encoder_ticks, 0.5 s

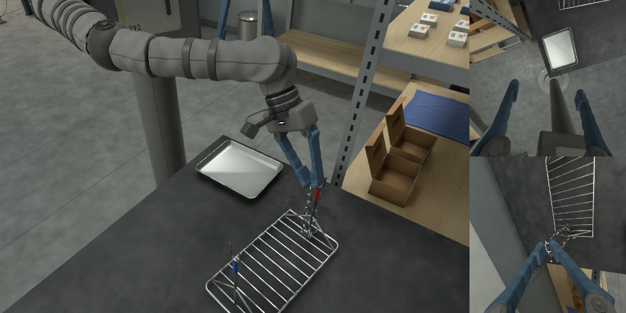R joints 88 -9 -84 43 -136 78 -76, 750 134 204, 50 17 -85, -80 -28 -53, 9. L joints 110 45 -78 121 -111 131 -147, 380 168 365, 0 0 -100, 0 -100 0, 124. Camera 1127 -221 704, -68 32 -66, 44 90 -1
3046,1942,1088,2535,496,2936,1189,9,3301,2560,1160,3422,780,3543,375,124

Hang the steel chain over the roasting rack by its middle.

3033,1943,1084,2537,491,2922,1198,0,3301,2560,1160,3422,780,3543,375,124
